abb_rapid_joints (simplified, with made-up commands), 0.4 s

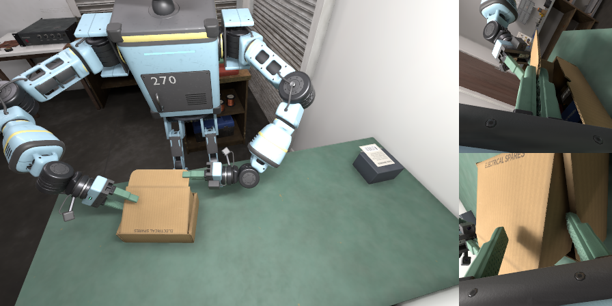R joints 94 50 -99 90 130 -41 19, 518 -164 109, 10 75 -66, -9 -65 -75, 70. L joints 101 30 -130 83 -143 -56 140, 455 24 146, -12 -99 -1, -25 4 -97, 2. Torso joints 472. Base. Camera 884 132 701, -68 6 -73, 11 99 -1
T_ROB_R: MoveAbsJ [93.9,50.3,-98.9,89.7,129.8,-41.0,19.5], v10, fine, tool0;
T_ROB_R: g_MoveTo 70.4;
T_ROB_L: MoveAbsJ [101.0,29.9,-129.7,83.3,-143.4,-56.3,139.6], v10, fine, tool0;
T_ROB_L: g_MoveTo 1.7;
Set_torso [471.8];
Set_base [0.0,0.0,0.0];

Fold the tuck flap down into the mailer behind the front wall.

T_ROB_R: MoveAbsJ [92.1,49.4,-98.9,88.3,129.9,-40.2,17.8], v50, fine, tool0;
T_ROB_R: g_MoveTo 73.9;
T_ROB_L: MoveAbsJ [93.5,30.2,-121.5,77.6,-152.4,-56.8,104.1], v100, fine, tool0;
T_ROB_L: g_MoveTo 0.0;
Set_torso [469.9];
Set_base [0.1,0.0,0.0];
